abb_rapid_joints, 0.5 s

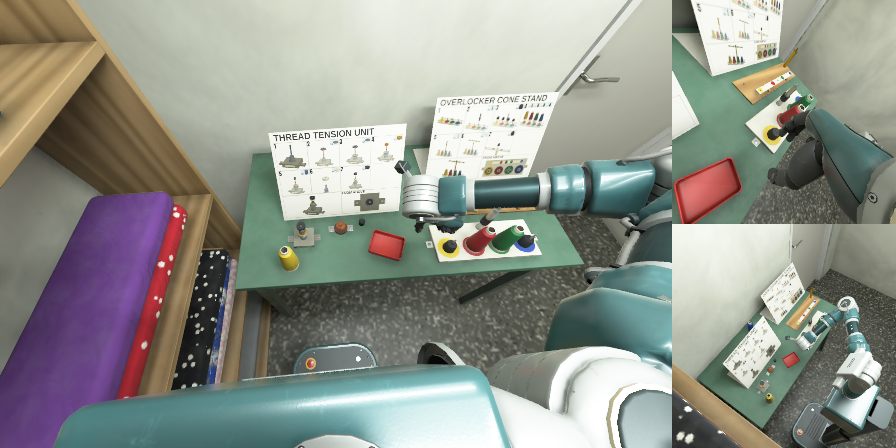R joints 88 59 -121 122 -131 95 -31, 416 -290 191, 1 0 -100, 25 -97 0, 52, tips 15 13 125, 24 80 126, 6 80 125, -10 40 66, -22 40 59. Torso joints 833. Base. Head -5 60. Camera 119 -11 757, 50 -4 -87, -9 -100 0
MoveAbsJ [87.6,58.7,-120.7,122.5,-131.4,94.7,-31.1], vmax, fine, tool0;
g_MoveTo 52.2;
Set_thumb [15.2,13.2,124.6];
Set_index [24.0,80.4,125.9];
Set_middle [5.8,80.3,125.3];
Set_ring [-9.6,40.2,65.5];
Set_little [-21.6,39.6,58.9];
Set_torso [832.9];
Set_base [0.0,0.0,0.0];
Set_head [-5.0,60.1];

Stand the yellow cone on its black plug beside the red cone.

MoveAbsJ [83.7,38.8,-116.5,123.1,-127.8,101.8,-23.9], vmax, fine, tool0;
g_MoveTo 52.6;
Set_thumb [14.4,13.9,124.6];
Set_index [24.0,80.2,125.9];
Set_middle [5.8,80.4,125.3];
Set_ring [-9.6,40.2,65.7];
Set_little [-21.4,39.5,58.4];
Set_torso [833.7];
Set_base [0.0,-0.2,0.0];
Set_head [-4.9,60.0];
